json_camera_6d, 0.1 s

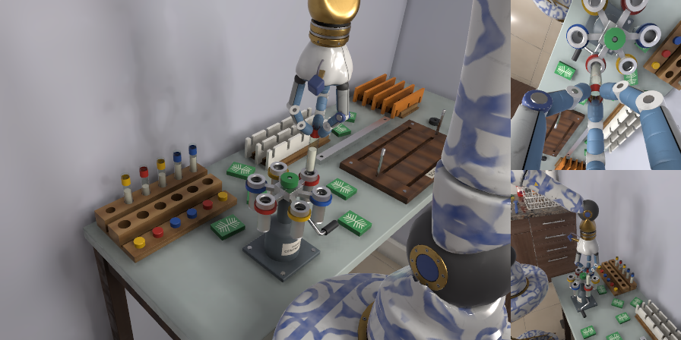R 103 -75 777, -4 81 59, -70 -44 56, 12, tips 0 -15 146, 12 6 146, -11 6 146. Base. Camera 653, 5 -81 -58
{"arm": {"position": [0.103, -0.075, 0.777], "rotation": [-0.711, 0.385, -0.588, -0.701, -0.443, 0.559], "gripper": 0.012, "thumb": [0.000, -0.015, 0.146], "index": [0.012, 0.006, 0.146], "middle": [-0.011, 0.006, 0.146]}, "base": [0.000, 0.000, 0.000]}

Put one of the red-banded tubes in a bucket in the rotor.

{"arm": {"position": [0.102, -0.061, 0.787], "rotation": [-0.712, 0.386, -0.587, -0.701, -0.444, 0.558], "gripper": 0.000, "thumb": [0.000, -0.007, 0.142], "index": [0.003, 0.000, 0.141], "middle": [-0.002, 0.001, 0.141]}, "base": [0.000, 0.000, 0.000]}
